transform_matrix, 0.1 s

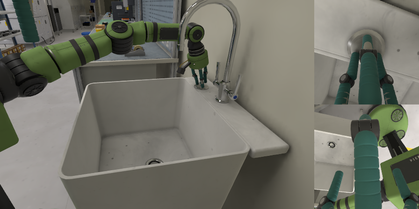R 410 57 608, 0 0 -100, 0 -100 0, 102. L 373 779 334, 15 29 -94, 99 0 16, 30. Camera 628 21 646, -48 73 -48, 83 55 1
right matrix: 1.000 -0.002 0.001 0.410 -0.002 -1.000 0.002 0.057 0.001 -0.002 -1.000 0.608; gripper: 0.102
left matrix: -0.049 0.987 0.154 0.373 0.957 0.002 0.289 0.779 0.285 0.162 -0.945 0.334; gripper: 0.030

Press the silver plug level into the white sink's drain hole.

right matrix: 1.000 -0.002 0.001 0.409 -0.002 -1.000 0.002 0.057 0.001 -0.002 -1.000 0.608
left matrix: -0.048 0.987 0.155 0.373 0.958 0.002 0.288 0.780 0.284 0.162 -0.945 0.333
